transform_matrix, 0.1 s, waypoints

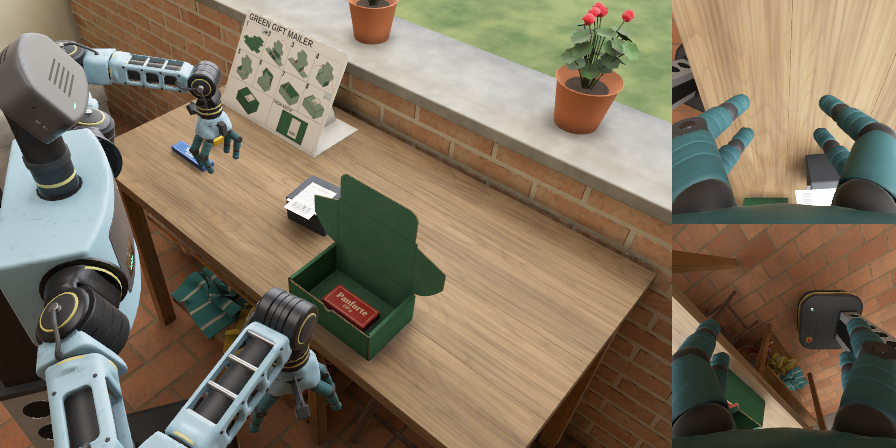R 338 -323 182, -1 -1 -100, -100 0 1, 112, tips 19 -66 131, 19 66 131, -19 66 131, -19 -66 131. L 317 428 127, 0 -1 -100, 86 51 0, 62, tips 19 39 131, 19 -39 131, -19 -39 131, -19 39 131. Base. Camera 271 -815 1045, 20 70 -69, 96 -28 0
right matrix: 0.002 -1.000 -0.011 0.338 -1.000 -0.002 -0.005 -0.323 0.005 0.011 -1.000 0.182; gripper: 0.112; thumb: 0.019 -0.066 0.131; index: 0.019 0.066 0.131; middle: -0.019 0.066 0.131; ring: -0.019 -0.066 0.131
left matrix: -0.505 0.863 0.002 0.317 0.863 0.505 -0.011 0.428 -0.010 -0.003 -1.000 0.127; gripper: 0.062; thumb: 0.019 0.039 0.131; index: 0.019 -0.039 0.131; middle: -0.019 -0.039 0.131; ring: -0.019 0.039 0.131
base: 0.000 0.000 0.000

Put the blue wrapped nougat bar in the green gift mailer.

right matrix: 0.002 -1.000 -0.011 0.339 -1.000 -0.002 -0.006 -0.324 0.006 0.011 -1.000 0.182; middle: -0.019 0.065 0.131
left matrix: -0.515 0.857 0.002 0.278 0.857 0.515 0.003 0.543 0.002 0.003 -1.000 0.097; thumb: 0.019 0.038 0.131; index: 0.019 -0.038 0.131; middle: -0.019 -0.038 0.131
base: 0.000 0.001 -0.001
